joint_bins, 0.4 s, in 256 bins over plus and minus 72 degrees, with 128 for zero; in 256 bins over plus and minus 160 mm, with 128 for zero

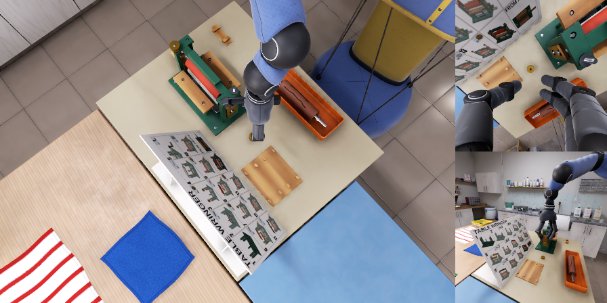R joints 127 26 -129 103 -64 27 -59, 776 -154 172, -1 -1 -100, -76 -65 1, 36, tips 0 -30 176, 15 29 178, -15 28 178. Torso joints 641. Base. Camera 1065 19 1107, -18 -18 -97, -63 77 -3

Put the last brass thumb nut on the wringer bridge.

113 130 131 128 130 114 129 60 128 128 128 128 128 128 128 128 128 128 128 128 128
